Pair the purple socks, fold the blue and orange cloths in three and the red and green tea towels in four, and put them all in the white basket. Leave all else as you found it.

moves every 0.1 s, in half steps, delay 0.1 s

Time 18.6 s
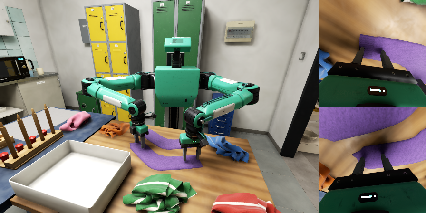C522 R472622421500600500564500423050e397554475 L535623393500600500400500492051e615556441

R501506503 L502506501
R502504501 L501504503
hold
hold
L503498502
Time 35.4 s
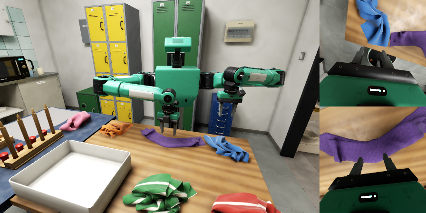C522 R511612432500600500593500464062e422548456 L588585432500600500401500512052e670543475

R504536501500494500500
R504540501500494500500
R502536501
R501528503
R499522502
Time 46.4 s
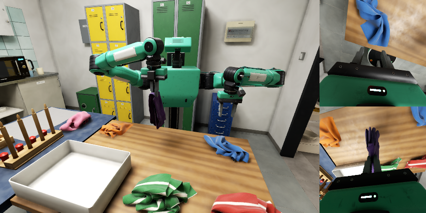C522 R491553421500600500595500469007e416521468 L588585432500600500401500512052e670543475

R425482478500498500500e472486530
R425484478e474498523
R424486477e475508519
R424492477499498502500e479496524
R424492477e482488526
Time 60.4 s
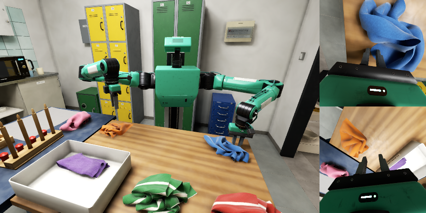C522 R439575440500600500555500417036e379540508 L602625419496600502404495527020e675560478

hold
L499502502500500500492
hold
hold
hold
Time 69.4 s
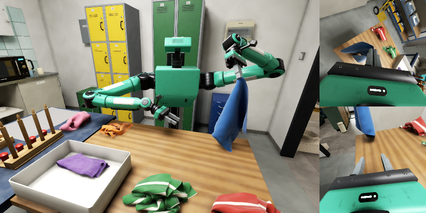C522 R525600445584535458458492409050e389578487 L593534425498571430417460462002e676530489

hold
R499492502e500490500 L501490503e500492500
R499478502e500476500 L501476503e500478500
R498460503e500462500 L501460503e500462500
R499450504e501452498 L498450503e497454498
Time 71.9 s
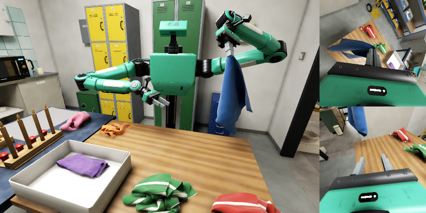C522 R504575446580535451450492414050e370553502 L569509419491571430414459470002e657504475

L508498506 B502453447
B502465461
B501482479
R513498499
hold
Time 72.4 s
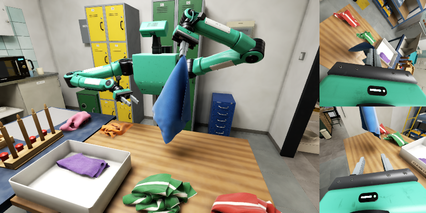C522 R463575453571534438437492423050e343554528 L522508417481571432410460484002e621505457

hold
hold
hold
hold
hold
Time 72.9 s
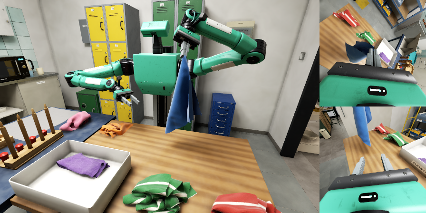C522 R464575453571534438437492423050e343554529 L524509416480571432410460484002e621505457

hold
hold
hold
hold
hold
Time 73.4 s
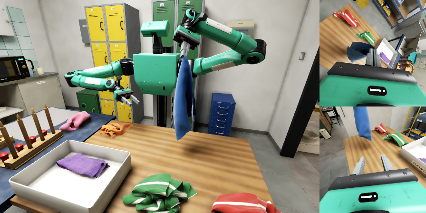C522 R464575452571534438437492423050e343554529 L524509416480571432410459484002e621505457

hold
hold
hold
hold
hold
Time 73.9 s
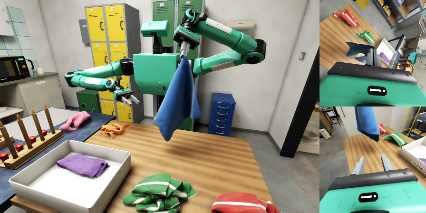C522 R464575452571534438437492423050e343554529 L524509416480571432410459484002e621505457

hold
hold
hold
hold
hold
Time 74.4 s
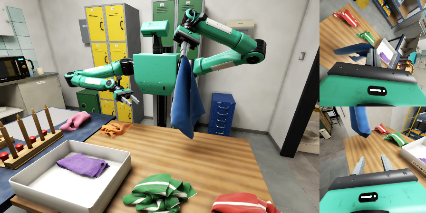C522 R464575452571534438437492423050e343554529 L524509416480571432410459484002e621505457

hold
hold
hold
hold
hold
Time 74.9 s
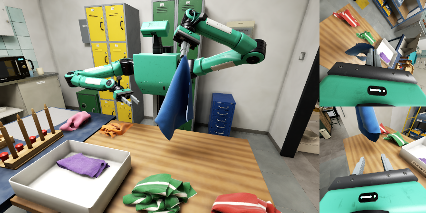C522 R464575452571534438437492423050e343554529 L524509416480571432410459484002e621505457

hold
hold
hold
hold
hold
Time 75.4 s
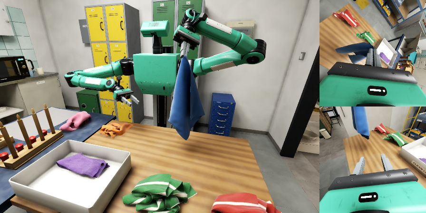C522 R464575452571534438437492423050e343554529 L524509416480571432410459484002e621505457

hold
hold
hold
hold
hold
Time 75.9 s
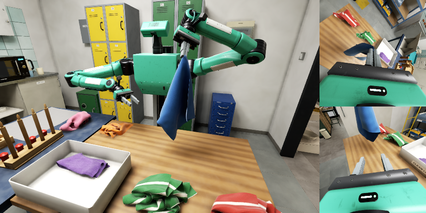C522 R464575452571534438437492423050e343554529 L524509416480571432410459484002e621505457

hold
hold
hold
hold
hold
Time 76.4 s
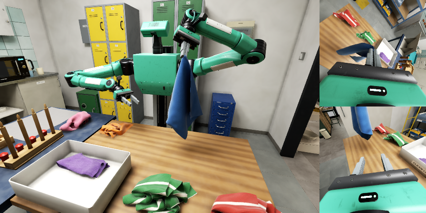C522 R464575452571534438437492423050e343554529 L524509416480571432410459484002e621505457

hold
hold
hold
hold
hold
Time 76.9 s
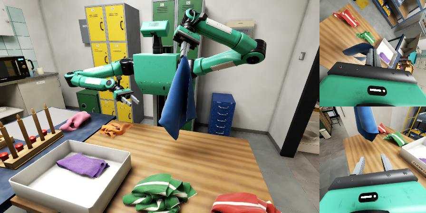C522 R464575452571534438437492423050e343554529 L524509416480571432410459484002e621505457

hold
hold
hold
hold
hold
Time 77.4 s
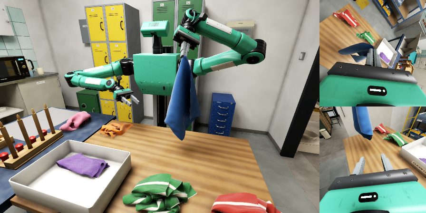C522 R464575452571534438437492423050e343554529 L524509416480571432410459484002e621505457

hold
hold
hold
hold
hold
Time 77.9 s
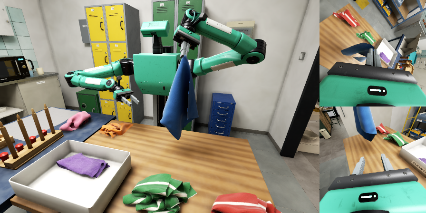C522 R464575452571534438437492423050e343554529 L524509416480571432410459484002e621505457

hold
hold
hold
hold
hold
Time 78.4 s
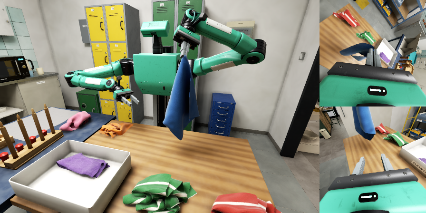C522 R464575452571534438437492423050e343554529 L524509416480571432410459484002e621505457

hold
hold
hold
hold
hold
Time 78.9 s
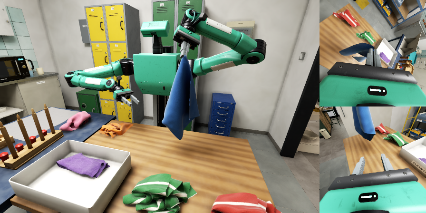C522 R464575452571534438437492423050e343554529 L524509416480571432410459484002e621505457

hold
hold
hold
hold
hold
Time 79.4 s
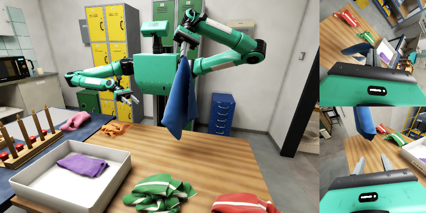C522 R464575452571534438437492423050e343554529 L524509416480571432410459484002e621505457

hold
hold
hold
hold
hold
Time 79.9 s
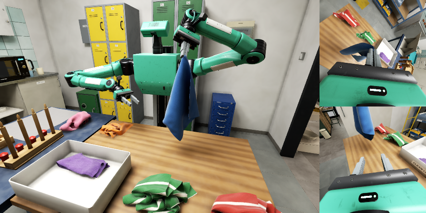C522 R464575452571534438437492423050e343554529 L524509416480571432410459484002e621505457

hold
hold
hold
hold
hold
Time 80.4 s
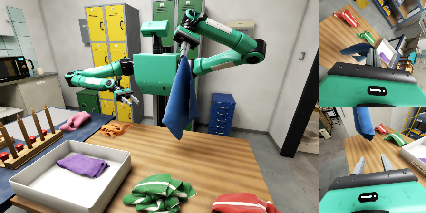C522 R464575452571534438437492423050e343554529 L524509416480571432410459484002e621505457

hold
hold
hold
hold
hold
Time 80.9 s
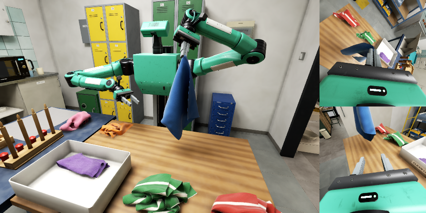C522 R464575452571534438437492423050e343554529 L524509416480571432410459484002e621505457

hold
hold
hold
hold
hold
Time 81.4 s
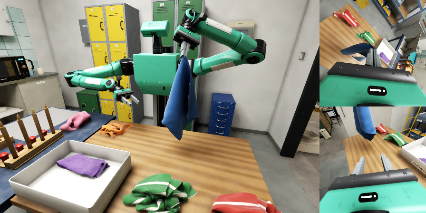C522 R464575452571534438437492423050e343554529 L524509416480571432410459484002e621505457

hold
hold
hold
hold
hold
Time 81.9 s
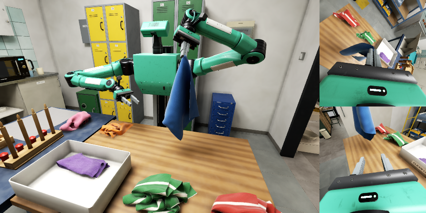C522 R464575452571534438437492423050e343554529 L524509416480571432410459484002e621505457

hold
hold
hold
R506498495500498500506 L501498503500502500500
R510496485499498497500 L501498503500506500500
R518494474499496497500 L502498501500510500500
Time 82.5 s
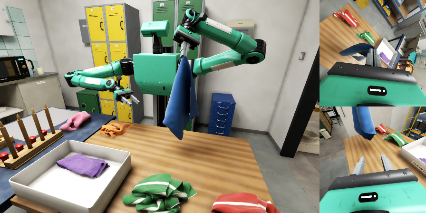C522 R465575451571534439437492423056e343554527 L524509416480571432410460485002e622505457

R523492467499496497500 L502498501499512502500
R527490460498494496500 L501498503499514502500
R529490457499494494500 L501498503500516500500
R531490456499494494500 L501498503500516500500
R531490456499494494500e524484448 L501498503500516500500
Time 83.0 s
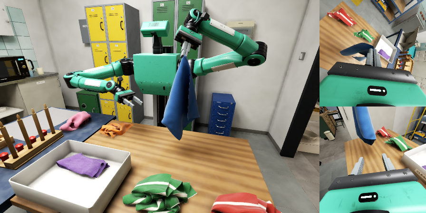C522 R471573442575531442440494420056e347553517 L524509416472571435409459495002e624508458

R529492454499494494500 L501498503500518500500
R529490454499492494500 L501498503500518500500
R529490457497492493500 L501498503500518500500
R529490457497492493500 L499498502500520500500
R529492457499492494500 L498498503500520500500
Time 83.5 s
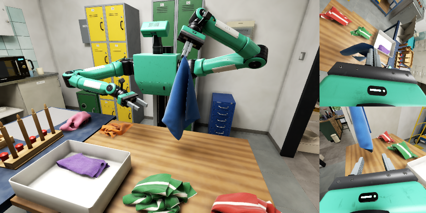C522 R480571429581526447446496416056e356548502 L524509416461571441409459510002e628512461

R527490458499492494500 L499498504499520502500
R526490462497492493500 L501498503497520501500
R524490465497492493500 L501498503498522499500
R520492470499492494500 L498498503500522500500
R517492475499492494500 L498498503500520500500
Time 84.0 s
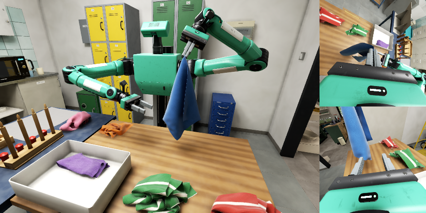C522 R486569418586521453452498412056e362538493 L525509416452571448412460526002e630515462

R515494481499492494500 L499498504500520500500
R511494488497492493500 L497498505500520500500e505506503
R506496495497492493500e519492484 L498498503500520500500
R504496498499494494500e512494489 L498496503500522500500
L498498503500522500500
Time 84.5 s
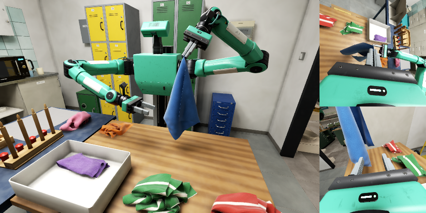C522 R490568413590515460460499409056e369530486 L524509416442571459420459543002e632518464

L498498503500520500500
L498498503500520500500
L497498505498520499500
L498498503498520499500
L498498503500522500500
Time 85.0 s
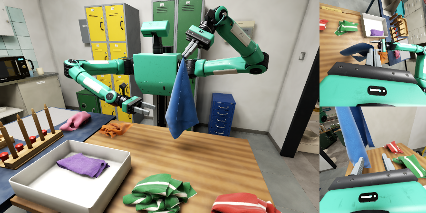C522 R491568413591514460460500408056e370529486 L524509416436571470428459556002e632519463

L499498504500522500500
L499498504500520500500
L498498503500520500500
L498498503500520500500
L498498503500520500500
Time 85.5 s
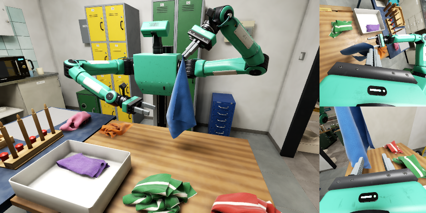C522 R491568413591514460460500408056e369530486 L524509416431571482440459569002e631521462

L498498503500520500500
L498496503500522500500
L498498503498522499500e489500488
L499498502498520499500
L498498503500520500500
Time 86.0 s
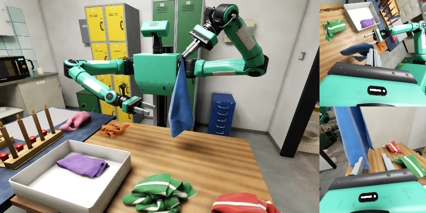C522 R491568413591514460460500408056e369529486 L524509416429571496455459579002e629522459

L498498503500518500500
L498498503500514500500
L501498503500510500500
L499498504500508500500
hold
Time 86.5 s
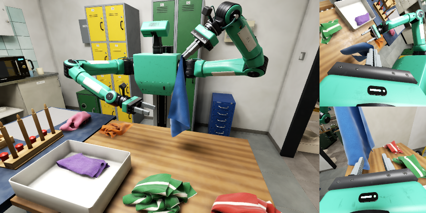C522 R491568413591514460460500408056e369530486 L524509416429571506467459585002e627522457

L498498503
hold
hold
hold
hold
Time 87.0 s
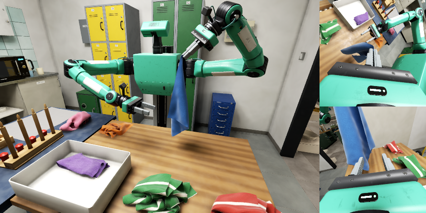C522 R491568413591514460460500408056e369529486 L524509416430571508468459585002e627522456

L495496504
hold
hold
hold
hold
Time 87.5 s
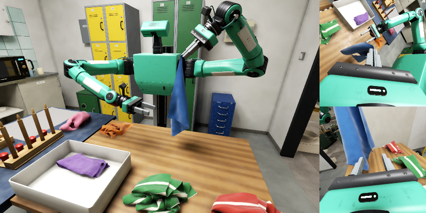C522 R491568413591514460460500408056e369529486 L524509416430571507468459585002e626522456

hold
hold
hold
hold
hold
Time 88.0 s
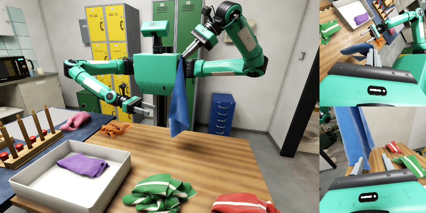C522 R491568413591514460460500408056e369529486 L524509416430571507468459585002e626522456

hold
hold
hold
hold
hold
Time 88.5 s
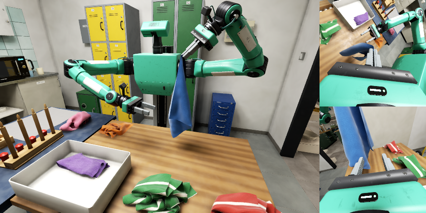C522 R491568413591514460460500408056e369529486 L524509416430571507468459585002e626522456

hold
hold
hold
hold
hold
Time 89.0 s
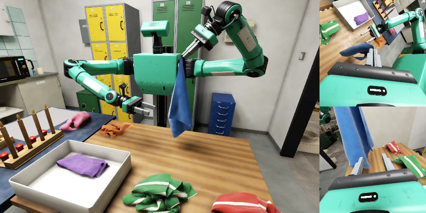C522 R491568413591514460460500408056e369529486 L524509416430571507468459585002e626522456

hold
hold
hold
hold
hold
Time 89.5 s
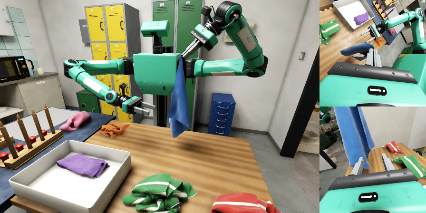C522 R491568413591514460460500408056e369529486 L524509416430571507468459585002e626522456

hold
hold
hold
hold
hold
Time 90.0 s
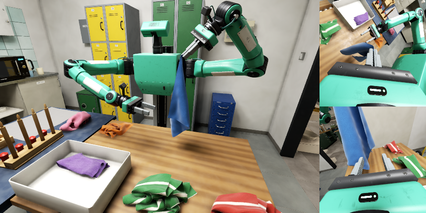C522 R491568413591514460460500408056e369529486 L524509416430571507468459585002e626522456

hold
hold
hold
hold
hold
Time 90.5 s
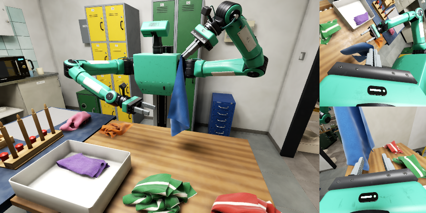C522 R491568413591514460460500408056e369529486 L524509416430571507468459585002e626522456

hold
hold
hold
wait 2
R504498501500498500490
R514500497
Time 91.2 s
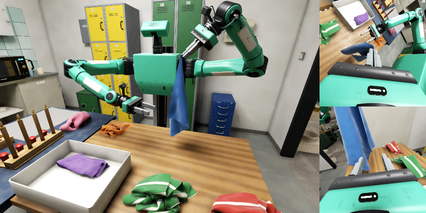C522 R491568413591514461460500408054e369529486 L524509416430571507468459585002e626522456

R523500494
R530502492
R532502488
R535504488
R538504487
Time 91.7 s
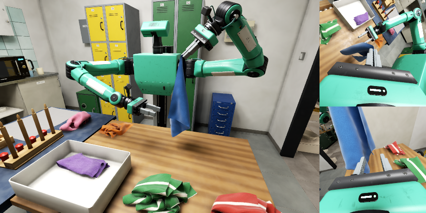C522 R498569410591515461461500408046e375531482 L524509416430571507468459585002e626522456

R541502487
R540502488499502497500
R537502489
R531504490
R526500491
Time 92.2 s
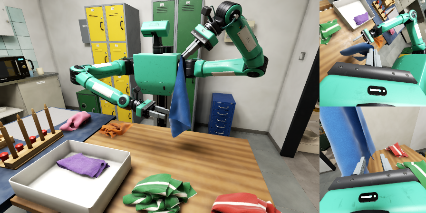C522 R509570405591514461460500408046e384537475 L524509416430571507468459585002e626522456

R521500495
R514500497
R507500500
hold
hold
